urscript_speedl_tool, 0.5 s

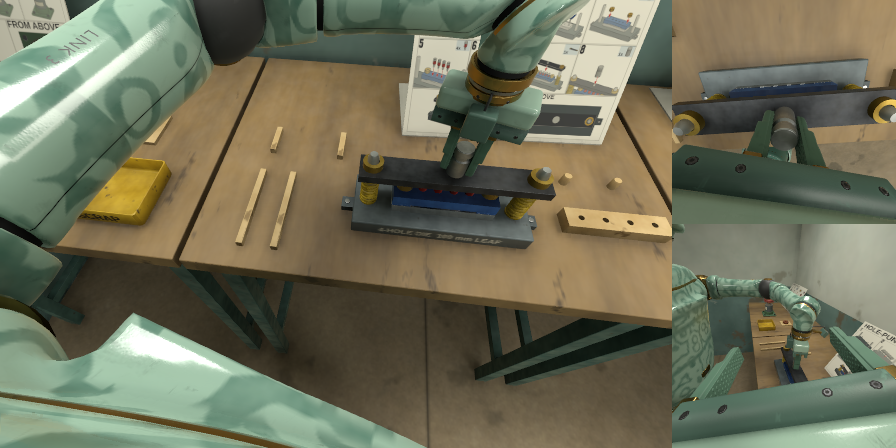R 382 99 177, -91 9 40, 35 -30 89, 110. L 181 344 335, 0 100 0, 91 0 -42, 27. Base. Camera 1330, 0 84 55, 100 0 0

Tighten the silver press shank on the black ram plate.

speedl(in_tool([0.000, 0.000, 0.000, 0.00, 0.00, 0.00]), a=5) # right
rq_move(0) # right
speedl(in_tool([-0.002, -0.001, 0.001, 0.00, 0.00, 2.06]), a=5) # left
rq_move(208) # left
set_base([0.000, 0.000, 0.000])
